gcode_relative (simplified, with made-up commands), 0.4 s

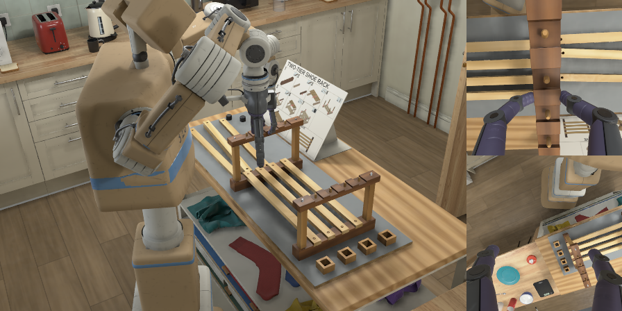R 284 -199 526, 0 0 -100, 0 100 0, 126, tips 0 -74 146, 0 74 147. L 372 400 228, -1 0 -100, -41 91 0, 31, tips 0 28 145, 0 -19 146. Base. Camera 194 -1260 1161, 3 85 -53, 100 -6 -5

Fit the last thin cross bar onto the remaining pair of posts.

T1 G91 G1 X-0.2 Y-0.4 Z0.0
T2 G91 G1 X-0.2 Y-0.1 Z-6.7 A0.0 B0.0 C0.0 S16.2
